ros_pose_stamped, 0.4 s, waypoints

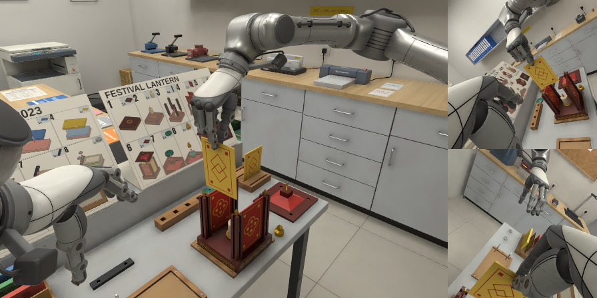R 587 75 321, 0 5 -100, -1 100 5, 0, tips 18 44 134, 18 57 135, 7 48 68, -11 47 60. L 522 353 304, 17 -29 -94, -48 81 -34, 104, tips 9 10 133, 25 -112 135, 6 -113 135, -11 -113 131. Base. Camera 187 463 584, 63 -64 -45, -72 -69 -2
right_pose: {position: {x: 0.5872, y: 0.0752, z: 0.3215}, orientation: {x: 0.003, y: -1.000, z: -0.025, w: 0.001}}
right_gripper: {position: 0.0000}
right_thumb: {thumb_x: 0.0176, thumb_y: 0.0444, thumb_z: 0.1337}
right_index: {index_x: 0.0182, index_y: 0.0568, index_z: 0.1354}
right_middle: {middle_x: 0.0067, middle_y: 0.0485, middle_z: 0.0681}
right_ring: {ring_x: -0.0106, ring_y: 0.0467, ring_z: 0.0604}
left_pose: {position: {x: 0.5218, y: 0.3530, z: 0.3035}, orientation: {x: -0.258, y: 0.951, z: -0.166, w: 0.045}}
left_gripper: {position: 0.1037}
left_thumb: {thumb_x: 0.0088, thumb_y: 0.0100, thumb_z: 0.1331}
left_index: {index_x: 0.0249, index_y: -0.1124, index_z: 0.1349}
left_middle: {middle_x: 0.0065, middle_y: -0.1127, middle_z: 0.1353}
left_ring: {ring_x: -0.0114, ring_y: -0.1132, ring_z: 0.1313}
base: {forward: 0.0000, left: 0.0000, turn_left: 0.000}

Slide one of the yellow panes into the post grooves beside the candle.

right_pose: {position: {x: 0.5874, y: 0.0749, z: 0.3125}, orientation: {x: 0.002, y: -1.000, z: -0.026, w: 0.000}}
right_thumb: {thumb_x: 0.0211, thumb_y: 0.0744, thumb_z: 0.1187}
right_index: {index_x: 0.0238, index_y: 0.0267, index_z: 0.1186}
right_middle: {middle_x: 0.0067, middle_y: 0.0479, middle_z: 0.0684}
right_ring: {ring_x: -0.0106, ring_y: 0.0461, ring_z: 0.0605}
left_pose: {position: {x: 0.5218, y: 0.3524, z: 0.3037}, orientation: {x: -0.258, y: 0.951, z: -0.166, w: 0.045}}
left_thumb: {thumb_x: 0.0088, thumb_y: 0.0099, thumb_z: 0.1331}
left_middle: {middle_x: 0.0065, middle_y: -0.1126, middle_z: 0.1353}
left_ring: {ring_x: -0.0114, ring_y: -0.1131, ring_z: 0.1313}
base: {forward: -0.0001, left: 0.0000, turn_left: 0.000}
